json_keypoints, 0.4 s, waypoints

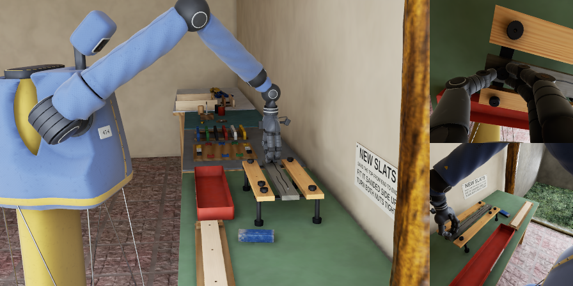R 711 295 139, -1 0 -100, 44 -90 -1, 16, tips 0 -20 176, 15 18 178, -15 18 178. Base. Camera 925 -1608 650, -22 95 -23, 97 22 -3
{"arm": {"points": [712.6, 295.3, 259.0, 703.3, 311.4, 139.1, 719.2, 279.3, 138.9], "thumb": [0.0, -20.1, 176.3], "index": [15.2, 18.2, 177.9], "middle": [-15.2, 18.1, 178.1]}, "base": [0.0, 0.0, 0.000]}

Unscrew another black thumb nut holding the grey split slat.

{"arm": {"points": [710.9, 294.2, 258.3, 693.6, 302.3, 138.5, 725.6, 287.0, 138.1], "thumb": [0.0, -21.2, 176.4], "index": [15.2, 19.3, 178.0], "middle": [-15.2, 19.3, 178.2]}, "base": [0.0, -0.1, 0.000]}
